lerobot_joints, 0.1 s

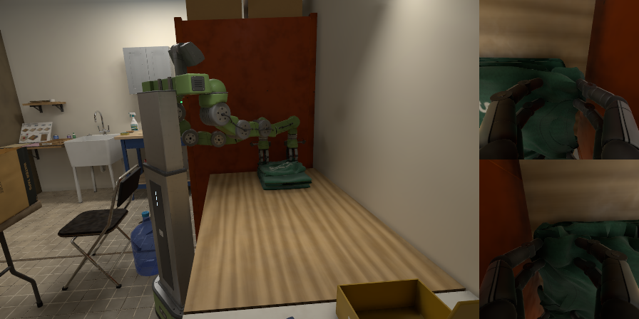R joints -2 58 16 23 146 114 -87, 716 -165 95, 5 6 -100, -62 -78 -8, 49, tips 19 -32 146, 18 32 146, -18 32 147, -18 -32 146. L joints -28 24 46 40 50 -140 -48, 569 -44 95, 4 5 -100, 62 78 6, 49, tips 18 32 146, 18 -33 146, -18 -32 146, -18 32 147. Torso joints 668. Base. Camera -613 -1181 533, 63 74 -25, 75 -66 -5
{"right_j1.pos": -1.5, "right_j2.pos": 57.5, "right_j3.pos": 15.6, "right_j4.pos": 23.3, "right_j5.pos": 145.9, "right_j6.pos": 114.3, "right_j7.pos": -87.1, "right_grip.pos": 39, "right_thumb_x.pos": 18.5, "right_thumb_y.pos": -32.4, "right_thumb_z.pos": 146.2, "right_index_x.pos": 18.4, "right_index_y.pos": 32.4, "right_index_z.pos": 146.4, "right_middle_x.pos": -18.4, "right_middle_y.pos": 32.1, "right_middle_z.pos": 146.5, "right_ring_x.pos": -18.4, "right_ring_y.pos": -32.0, "right_ring_z.pos": 146.1, "left_j1.pos": -28.1, "left_j2.pos": 23.9, "left_j3.pos": 46.3, "left_j4.pos": 39.8, "left_j5.pos": 49.8, "left_j6.pos": -139.5, "left_j7.pos": -48.1, "left_grip.pos": 39, "left_thumb_x.pos": 18.3, "left_thumb_y.pos": 32.2, "left_thumb_z.pos": 146.5, "left_index_x.pos": 18.4, "left_index_y.pos": -32.8, "left_index_z.pos": 146.1, "left_middle_x.pos": -18.4, "left_middle_y.pos": -31.7, "left_middle_z.pos": 146.4, "left_ring_x.pos": -18.4, "left_ring_y.pos": 31.8, "left_ring_z.pos": 146.5, "t1.pos": 668.3, "forward.pos": 0.0, "left.pos": 0.0, "turn_left.pos": 0.0}

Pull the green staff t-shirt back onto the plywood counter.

{"right_j1.pos": -1.6, "right_j2.pos": 57.9, "right_j3.pos": 15.0, "right_j4.pos": 23.2, "right_j5.pos": 146.2, "right_j6.pos": 113.7, "right_j7.pos": -86.9, "right_grip.pos": 31, "right_thumb_x.pos": 18.5, "right_thumb_y.pos": -24.6, "right_thumb_z.pos": 144.8, "right_index_x.pos": 18.4, "right_index_y.pos": 21.7, "right_index_z.pos": 144.0, "right_middle_x.pos": -18.4, "right_middle_y.pos": 20.3, "right_middle_z.pos": 144.0, "right_ring_x.pos": -18.4, "right_ring_y.pos": -21.3, "right_ring_z.pos": 144.2, "left_j1.pos": -28.0, "left_j2.pos": 24.0, "left_j3.pos": 46.0, "left_j4.pos": 39.8, "left_j5.pos": 49.6, "left_j6.pos": -139.3, "left_j7.pos": -48.4, "left_grip.pos": 33, "left_thumb_x.pos": 18.3, "left_thumb_y.pos": 26.4, "left_thumb_z.pos": 145.1, "left_index_x.pos": 18.4, "left_index_y.pos": -25.1, "left_index_z.pos": 144.6, "left_middle_x.pos": -18.4, "left_middle_y.pos": -24.0, "left_middle_z.pos": 144.5, "left_ring_x.pos": -18.4, "left_ring_y.pos": 24.1, "left_ring_z.pos": 144.6, "t1.pos": 668.3, "forward.pos": 0.0, "left.pos": 0.0, "turn_left.pos": 0.0}
